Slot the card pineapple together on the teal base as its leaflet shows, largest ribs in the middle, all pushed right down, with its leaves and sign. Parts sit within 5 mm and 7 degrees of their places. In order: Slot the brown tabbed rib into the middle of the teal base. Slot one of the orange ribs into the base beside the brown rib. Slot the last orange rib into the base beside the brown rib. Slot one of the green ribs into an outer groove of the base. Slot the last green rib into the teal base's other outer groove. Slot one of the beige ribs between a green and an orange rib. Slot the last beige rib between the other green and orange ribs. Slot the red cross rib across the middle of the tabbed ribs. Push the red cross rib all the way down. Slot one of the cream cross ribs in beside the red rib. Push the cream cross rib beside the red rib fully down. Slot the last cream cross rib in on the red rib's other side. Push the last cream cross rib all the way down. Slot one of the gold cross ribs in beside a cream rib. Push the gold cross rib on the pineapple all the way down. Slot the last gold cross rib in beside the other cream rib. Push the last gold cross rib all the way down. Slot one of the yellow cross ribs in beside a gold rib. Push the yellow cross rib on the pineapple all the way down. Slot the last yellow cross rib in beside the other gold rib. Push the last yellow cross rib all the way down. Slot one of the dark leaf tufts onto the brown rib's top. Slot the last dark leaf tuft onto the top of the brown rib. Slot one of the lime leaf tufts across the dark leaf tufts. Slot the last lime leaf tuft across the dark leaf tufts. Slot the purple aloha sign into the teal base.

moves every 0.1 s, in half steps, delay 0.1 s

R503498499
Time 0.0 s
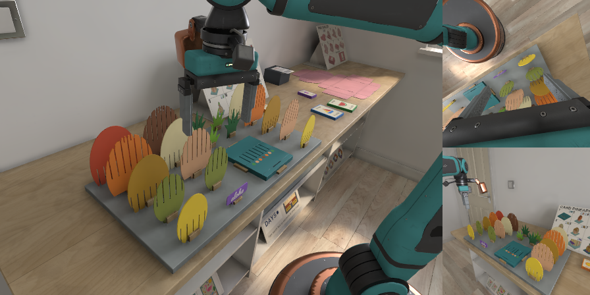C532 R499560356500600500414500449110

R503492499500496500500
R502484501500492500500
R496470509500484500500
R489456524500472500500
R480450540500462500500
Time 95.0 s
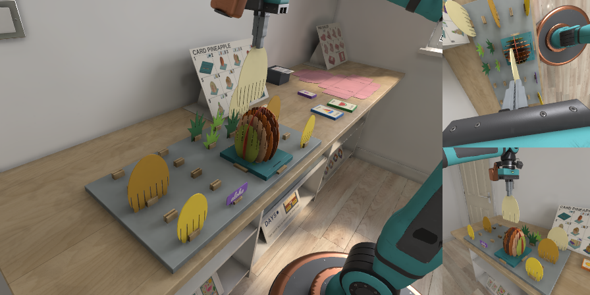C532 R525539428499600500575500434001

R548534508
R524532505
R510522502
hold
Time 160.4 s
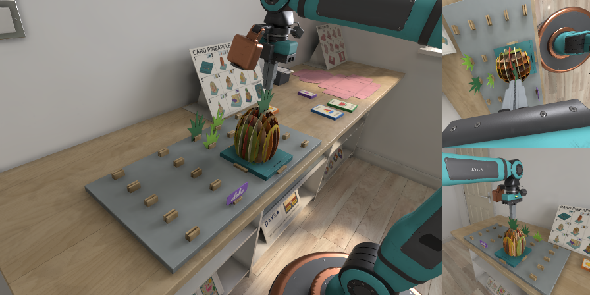C532 R534568432500600500575500434001

R501510498
hold
hold
hold
R503500499500500500510
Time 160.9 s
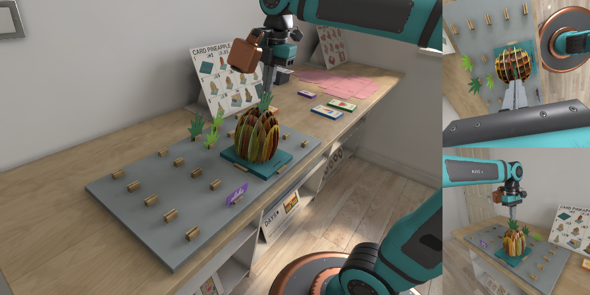C532 R533569432500600500575500434001

R503500499500500500507
hold
R501498498
R501492498
R501478498
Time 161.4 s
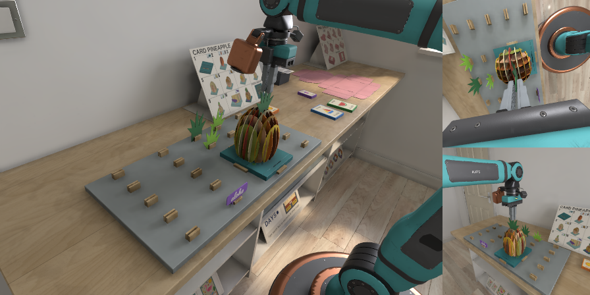C532 R534569432500600500575500434006

R501464498
R503452499
R490448505
R468450516
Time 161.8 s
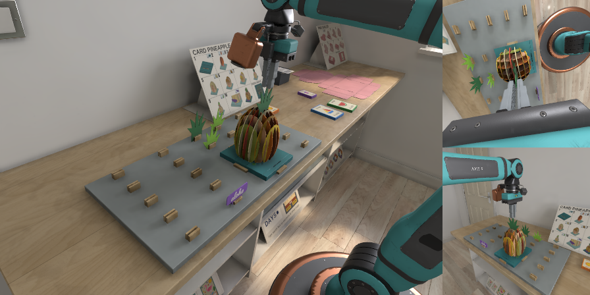C532 R533565432500600500575500434006

R437468529
R409498542
R391528550500500500514
R381550552
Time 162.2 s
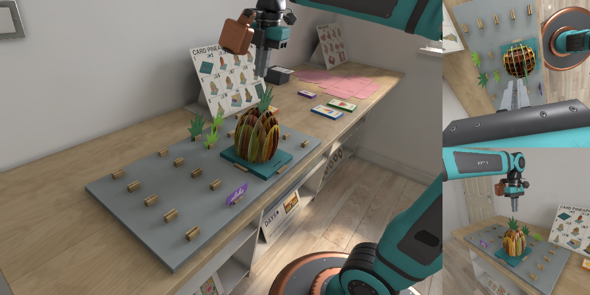C532 R526560436500600500575500434006

R380564554
R383572553
R385580552
R391586550
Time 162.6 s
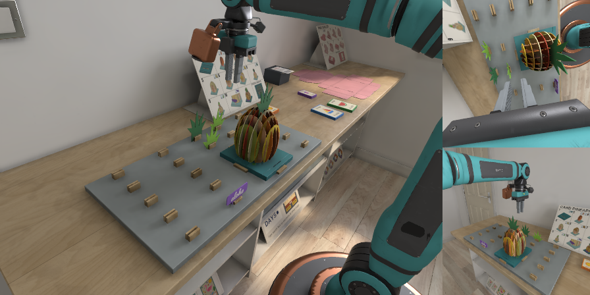C532 R507569445501600500575499434020

R398592546
R409594542
R426588536
R447578526
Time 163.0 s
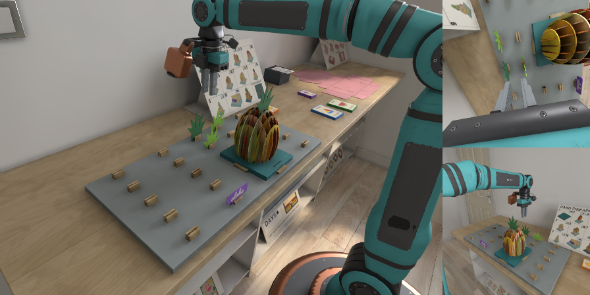C532 R489585453501600500575499434020

R468560516
R484542507
R495524502
R500512500
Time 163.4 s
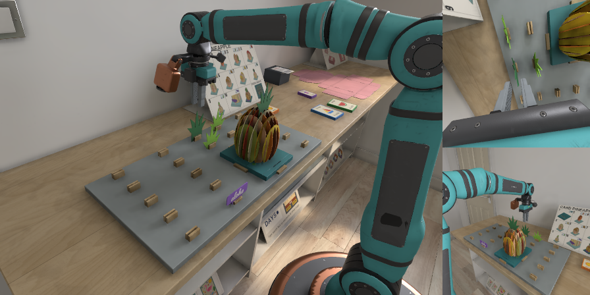C532 R483594456500600500575500434020

hold
hold
hold
R503514499
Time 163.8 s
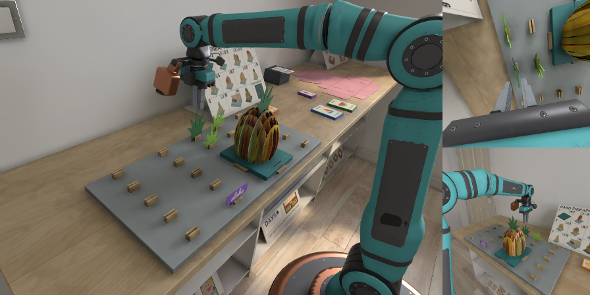C532 R483596456500600500575500434020

R503532499
R503544499
R503546499
R503534499
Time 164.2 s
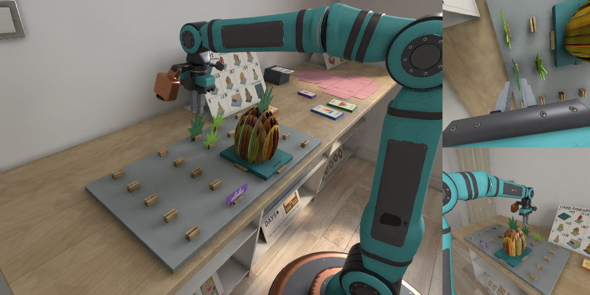C532 R483601456500600500575500434020

R503522499
hold
R502504501
R502500501
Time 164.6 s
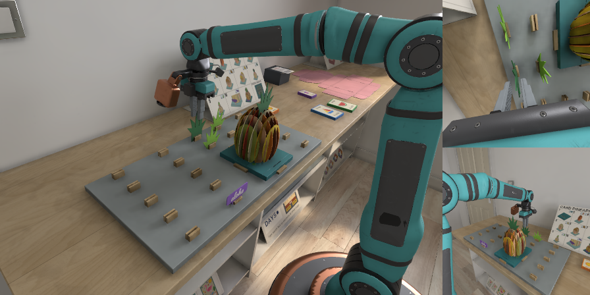C532 R483605456500600500575500434020

R502498501500502500480
hold
hold
hold
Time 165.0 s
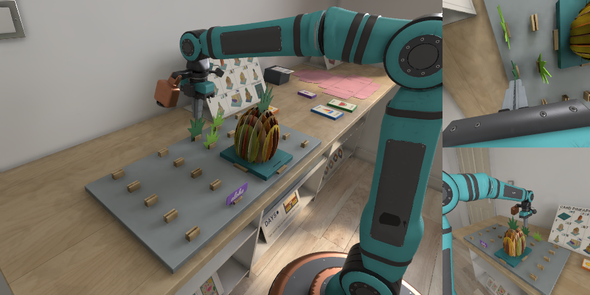C532 R483605456500600500575500434001

R503494499
R503474499
R504448500
R510422495
R521406491
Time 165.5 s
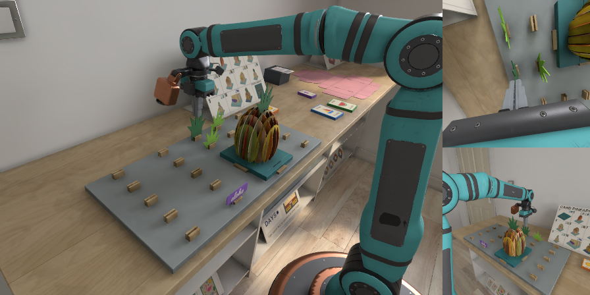C532 R483602456500600500575500434001

R539392483
R554382478
R567378472
R575376467
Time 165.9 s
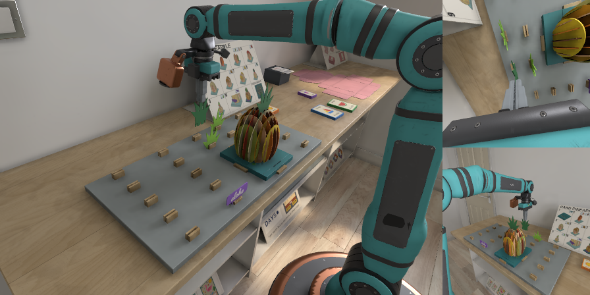C532 R487587454500600500575500434001

R580380465
R583382464
R585384462
R588386461
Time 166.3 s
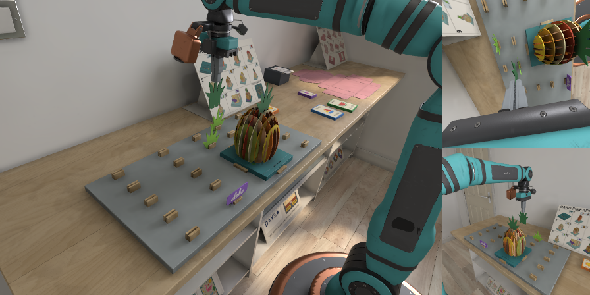C532 R499568449500600500575500434001

R591390458
R593390459
R598396457
R598406457
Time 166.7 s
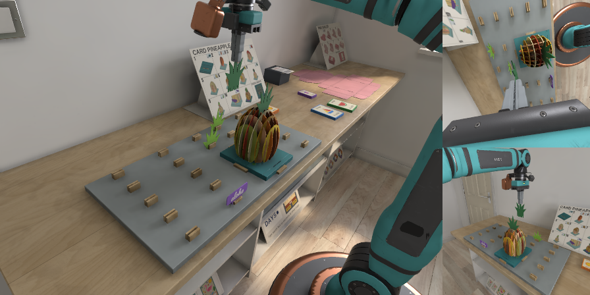C532 R512551443500600500575500434001

R591448458
R578498466
R553554475
R528588487
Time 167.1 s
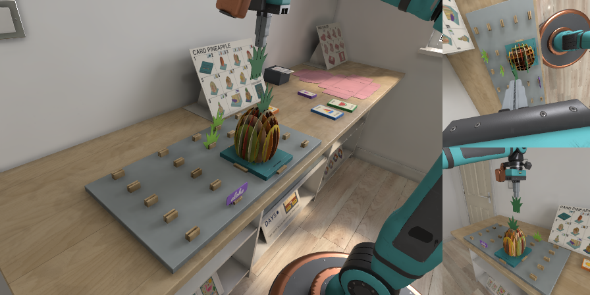C532 R527541436500600500575500434001

R513594494
R505584498
R503558497
R503538497
